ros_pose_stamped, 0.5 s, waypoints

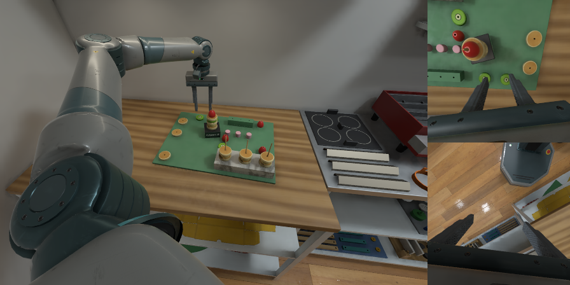R 463 -241 239, 0 0 -100, 0 100 0, 128. L 575 632 92, -1 -1 -100, -73 69 0, 53. Base. Head 47 44. Camera 111 62 579, 49 53 -70, 73 -68 0
right_pose: {position: {x: 0.4630, y: -0.2406, z: 0.2385}, orientation: {x: 0.000, y: -1.000, z: 0.000, w: 0.001}}
right_gripper: {position: 0.1280}
left_pose: {position: {x: 0.5748, y: 0.6316, z: 0.0924}, orientation: {x: 0.395, y: -0.919, z: 0.001, w: 0.005}}
left_gripper: {position: 0.0527}
base: {forward: 0.0000, left: 0.0000, turn_left: 0.000}
head: {pan: 0.820, tilt: 0.768}

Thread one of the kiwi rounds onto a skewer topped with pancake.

right_pose: {position: {x: 0.4631, y: -0.2416, z: 0.2381}, orientation: {x: 0.000, y: -1.000, z: 0.000, w: 0.001}}
left_pose: {position: {x: 0.5771, y: 0.6669, z: 0.0610}, orientation: {x: 0.396, y: -0.918, z: 0.000, w: -0.002}}
base: {forward: 0.0000, left: 0.0002, turn_left: -0.001}
head: {pan: 0.819, tilt: 0.768}
